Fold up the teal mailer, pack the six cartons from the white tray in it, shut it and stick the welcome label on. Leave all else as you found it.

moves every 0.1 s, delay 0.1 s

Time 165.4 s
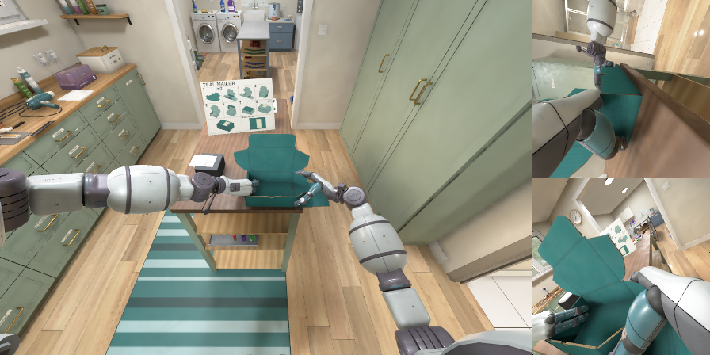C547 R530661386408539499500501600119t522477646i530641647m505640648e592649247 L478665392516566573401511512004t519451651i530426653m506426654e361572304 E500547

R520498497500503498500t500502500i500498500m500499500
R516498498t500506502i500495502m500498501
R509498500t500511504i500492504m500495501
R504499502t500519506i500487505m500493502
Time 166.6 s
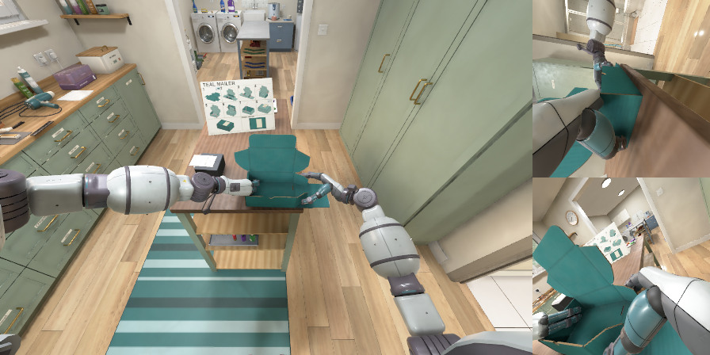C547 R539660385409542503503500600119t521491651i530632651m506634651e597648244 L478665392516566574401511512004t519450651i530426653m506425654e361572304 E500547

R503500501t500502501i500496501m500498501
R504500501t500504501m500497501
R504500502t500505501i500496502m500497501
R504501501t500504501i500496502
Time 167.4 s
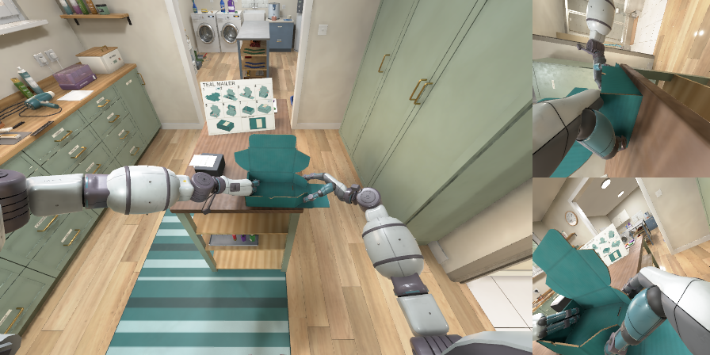C547 R542660384409542503503500600092t521507656i530618657m506621655e598647244 L478665392516566574401511512004t520450651i530426653m506425654e361572304 E500547

R502500501t500499499i500498500m500498500
R501500501500500500500t500491498i500504499m500502500
Ri500503499m500502500
R499501501
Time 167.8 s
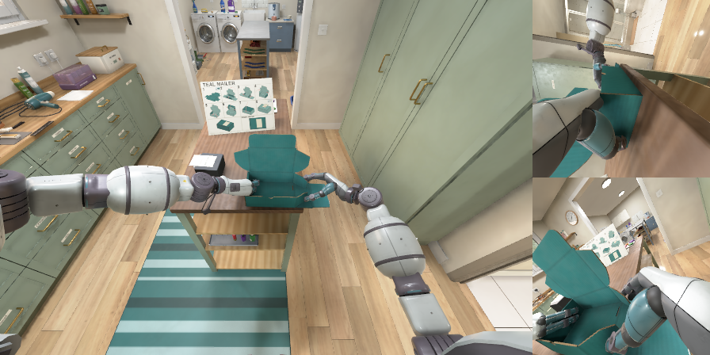C547 R543660384409542503503500600093t521505655i529618656m506619655e599647244 L478665392516566574401511512004t520450651i530426653m506425654e361572304 E500547

hold
Ri500499500
Rm500499500
hold
Ri500499500
hold
hold
Ri500498500
Rt500501500
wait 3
Rm500499499
L499510501503500501500
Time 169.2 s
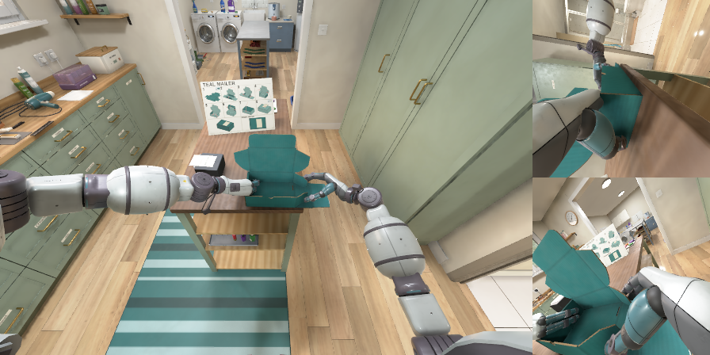C547 R543659384409542503503500600095t521503655i529618655m506618655e599647244 L478665392517566574401511512004t520450651i530426653m506425654e361573304 E500547

Rm500499500
Ri501498500
Rt500501499
Rt500501500
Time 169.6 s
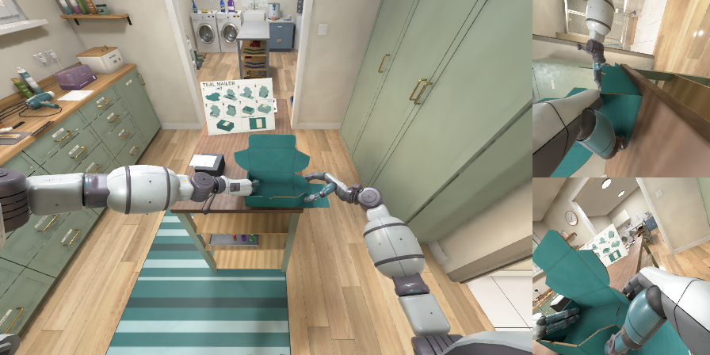C547 R543660384409542503503500600093t521504654i530617655m506617655e599647244 L478665392516566574401511512004t520450651i530426653m506425654e361572304 E500547

Ri500497500m500499500
Rt500502500i500496500m500498500
hold
hold
Rt500501500i500497501m500498500
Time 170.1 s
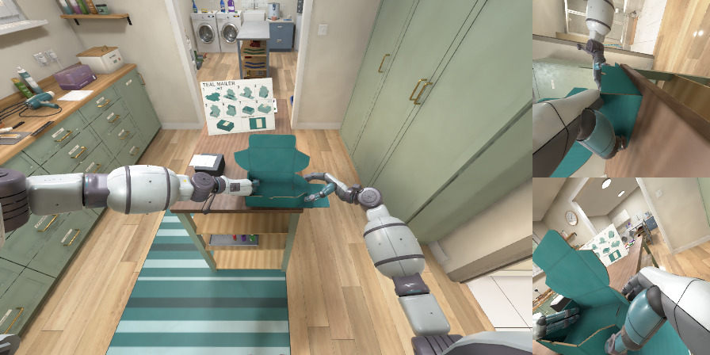C547 R543660384409542503503500600089t521506654i530615655m506615655e599647244 L478665392516566574401511512004t520450651i530426653m506425654e361572304 E500547

Rt500501500
Ri500497500m500498500
Rt500501500i500497500
hold
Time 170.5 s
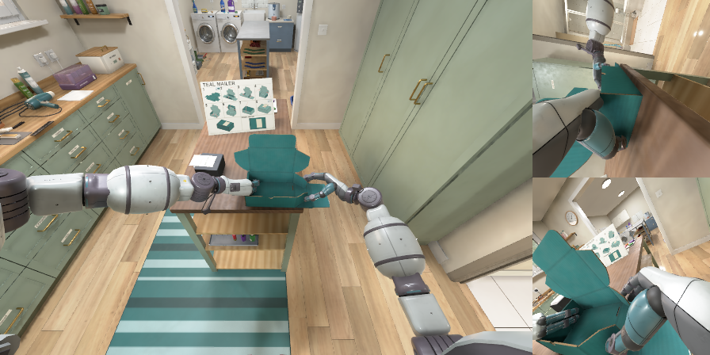C547 R543659384409542503503500600087t522507654i530614655m506613655e599647244 L478665392516566574401511512004t520450651i530426653m506425654e361572304 E500547

Rt500502500i500497500m500499500
R499501501
Ri500497500m500499500
R498501501t500501500i500497500m500498500
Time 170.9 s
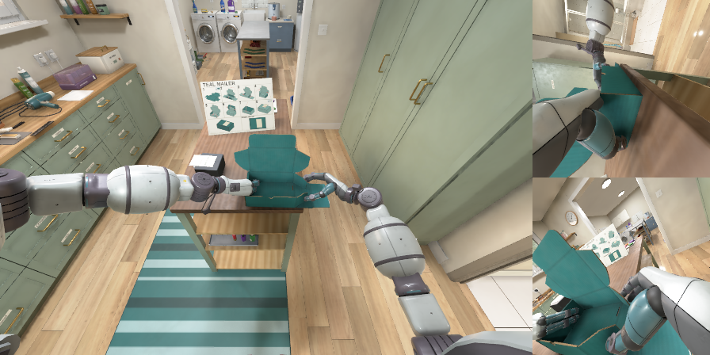C547 R543659384409542503503500600084t522508654i530613655m506613655e599647244 L478665392516566574401511512004t520450651i530426653m506425654e361572304 E500547

R497501501t500501500i500497500
Ri500497500
R498501501t500502499i500497500
R498501501i500497500m500499499
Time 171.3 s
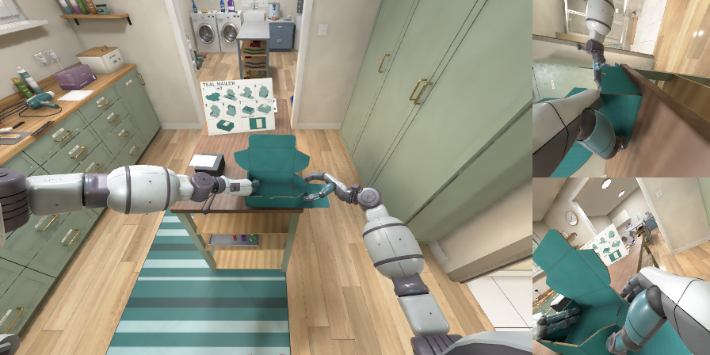C547 R542659384409542503503500600082t521509654i530611655m506611655e598647244 L478665392516566574401511512004t520450651i530426653m506425654e361572304 E500547

R497501502t500502499i500496500m500498499
R497501502t500504500i500495500m500496500
Rt500504500i500495500m500496500
R498502501t500505500i500495500m500496500
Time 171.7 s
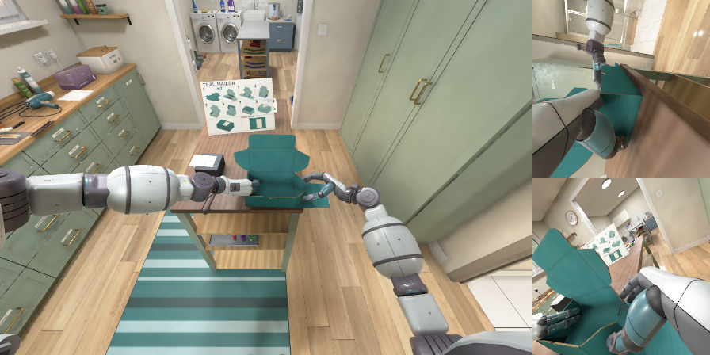C547 R541659385409542503503500600075t521512653i529608655m506607654e598647244 L478665392516566574401511512004t520450651i530426653m506425654e361572304 E500547

R498502501t500504500i500495500m500497500
R497501501t500504500i500495500m500497500
Rt500504500i500495500m500497500
R496501501t500504500i500495500m500497500
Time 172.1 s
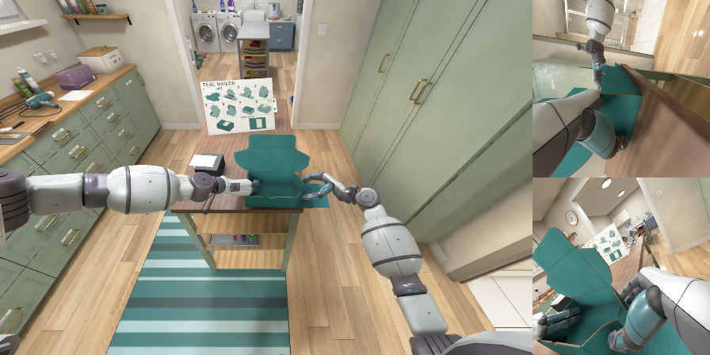C547 R540659384409542503503500600068t521516653i529605655m506604654e598647244 L478665392516566574401511512004t520450651i530426653m506425654e361572304 E500547

R494502501i500495500m500497500
R490501501t501504500i500495500m500497500
R485501502i500495500m500497500
R479501502t501504500i501495500m500497500
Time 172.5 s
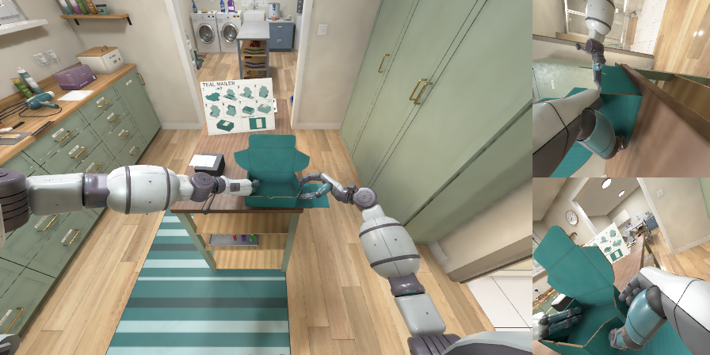C547 R537659385409542503503500600059t521520653i529599654m506600654e596648244 L478665392516566574401511512004t520450651i530426653m506425654e361572304 E500547

R475501501t500505500i501495500m500496500
R472501500t500506500i500495500m500496500
R471501500t501507499i500495500m500495500
R469501501t501507499i500494500m500495500
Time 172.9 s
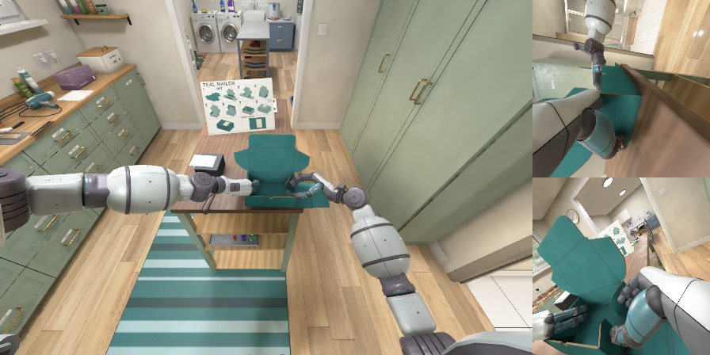C547 R527659384409542502503500600047t521527653i529593654m506595654e592650245 L478665392516566574401511512004t520450651i530426653m506425654e361572304 E500547

R469502501t501507498i500494499m500494499
R488501501t501507499i500493499m500495499
R521500501t501507499i500493499m500495499
R547499502t500506499i500494499m500496500
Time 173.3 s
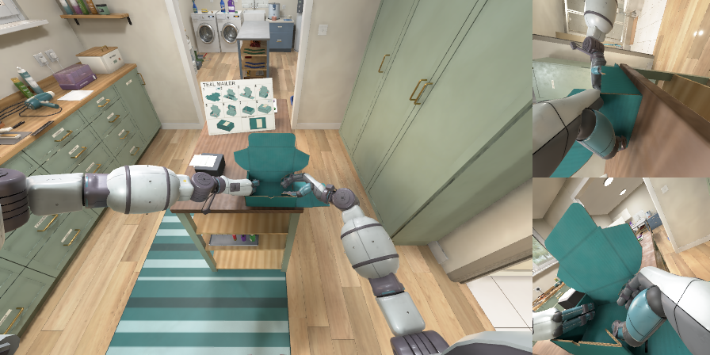C547 R521659384409542503503500600032t522535651i530586654m506588653e589651245 L478665392516566574401511512004t520450651i530426653m506425654e361572304 E500547

R557499501t500506499i500495499m500496500
R557499501t500507499i500495499m500496500
R556499501t499490503i500505502m500501501
R554500499500502500500t499490503i500504502m500501501
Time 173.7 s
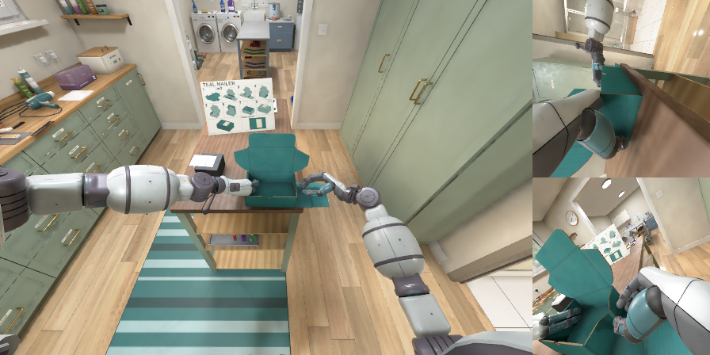C547 R547658384409542503503500600020t522541651i530580653m506584653e602646243 L478665392516566574401510512004t520450651i530426653m506425654e361572305 E500547

R554503495500506501500m500501501
R554505490500510502500t500499500i500498500m500498500
R553507487500512503500t500504500i500498500m500499500
R540506489500510502500t500502500i500499500
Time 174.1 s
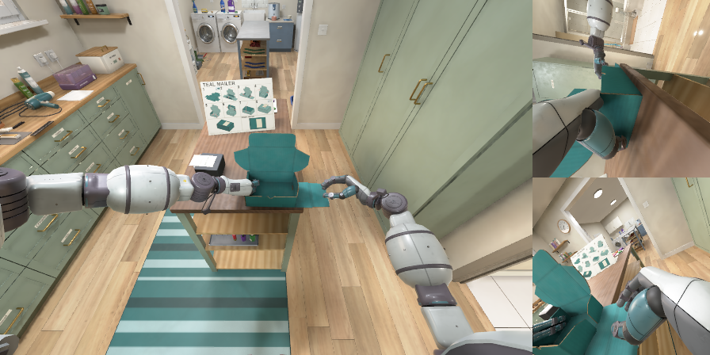C547 R569659380409540514515500599030t522533653i530583654m506584654e607644234 L478665392516566574401510512004t520450651i530426653m506425654e361572305 E500547

R520504495
Rt500499500m500498500
R499502503499500500500
hold
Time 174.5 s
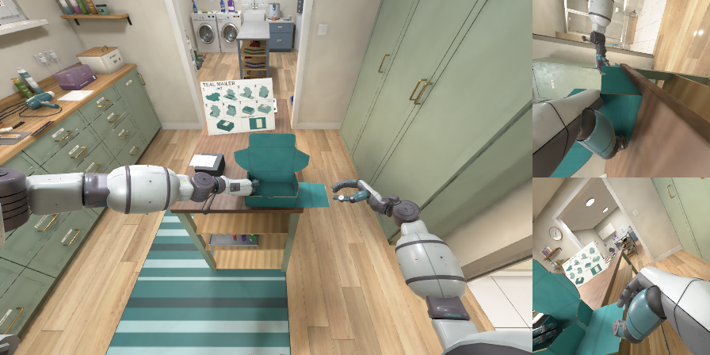C547 R575660379410539518520500598028t521534653i530583654m506582654e608644230 L478665392516566574401510512004t520450651i530426653m506425654e361572304 E500547

hold
R483486501500505500500e493504492
R466472502500509500500e489507486
R456464502500511500500e484509487 L500509500
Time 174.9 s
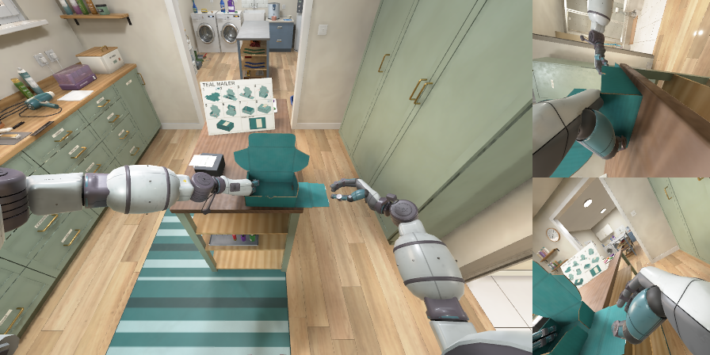C547 R570656379411539522524500597028t521534653i530583654m506582654e606645229 L478665392516566574401510512004t520451651i530426653m506425654e360572304 E500547

R456466503500511500500e476512492
R455467505500511500500e462517498
R454470506500511500500e449521502
R452474508500511500500e436522507
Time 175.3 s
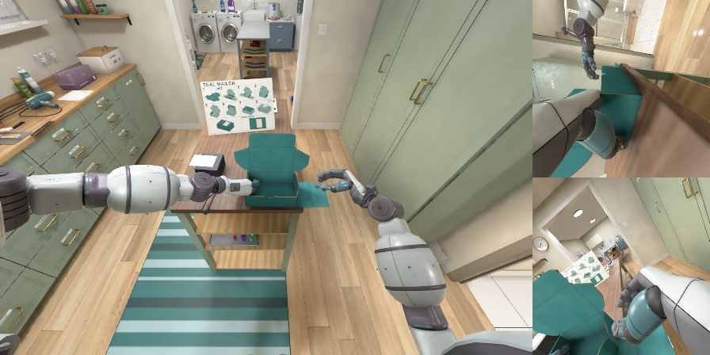C547 R553642381415539536539500592028t521534653i530583654m506582654e597650226 L478665392516566574401510512004t520451651i530426653m506425654e361572305 E500547

R452478511500511500500e441517511
R463484516500508500500e465508516
R478492521500506499500e488502520
R494498527e500498525
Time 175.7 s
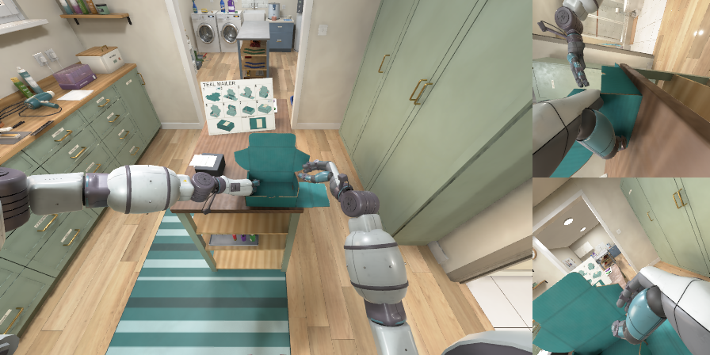C547 R536632387421539548552500585028t521534653i530583654m506582654e575657233 L478665392516566574401511512004t520450651i530426653m506425654e362572305 E500547

R503502530
R507502532
R508504527m500501501
R515505502500499500500m500502501
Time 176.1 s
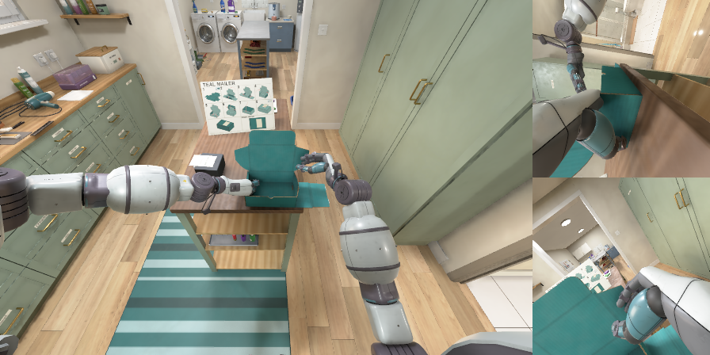C547 R538633399422539548552500585028t521534653i530583654m506581654e577655243 L478665392516566574401510512004t520450651i530426653m506425654e361572304 E500547

R523508475
R532517468499496500500
R538524478500492500500
R542530488500489501500
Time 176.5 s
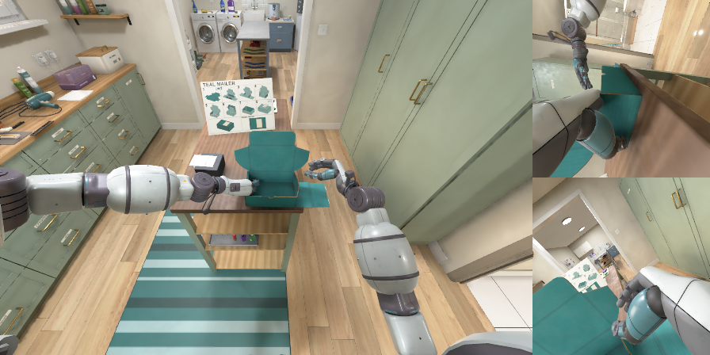C547 R549638389419540543547500588028t521534653i530583654m506583655e593651233 L478665392516566574401510512004t520451652i530426653m506425654e361572305 E500547

R544535492500489501500
R546536493500489500500
R544536492500489500500e541475499
R537539493500491501500
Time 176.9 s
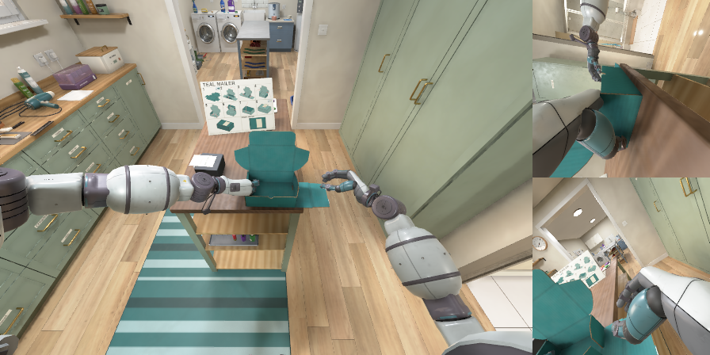C547 R566652385413540530533500595028t521534653i530583654m506583655e617639230 L478665392516566574401510512004t520451652i530426653m506425654e361572304 E500547

R526544493500492501500
R513548495500494501500
R499548495500496501500
R479538496
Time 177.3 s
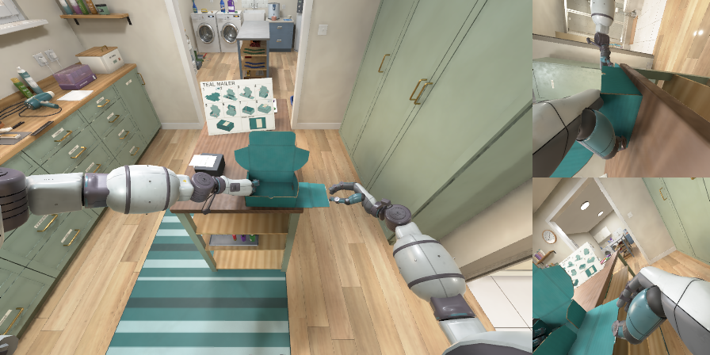C547 R573671381410538522524500597028t521534653i530583654m506583655e611642231 L478665392516566574401510512004t520451651i530426653m506425654e361572304 E500547

R466523496
R472510498499500500500
hold
Rm500499500
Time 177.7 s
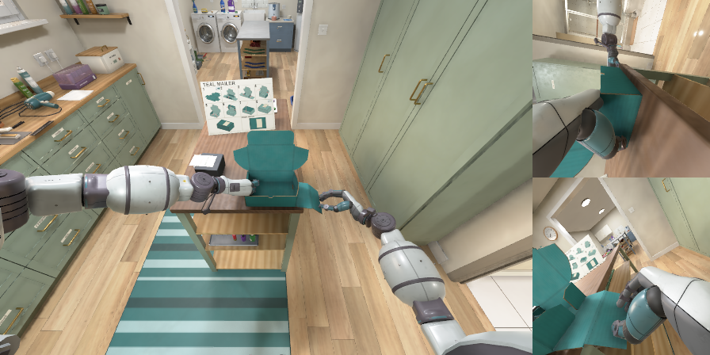C547 R564677380410537522524500597028t521534653i530583654m506583655e607645230 L478665392516566574401511512004t520450651i530426653m506425654e361572304 E500547

R500502501
hold
R502502501
R513503501
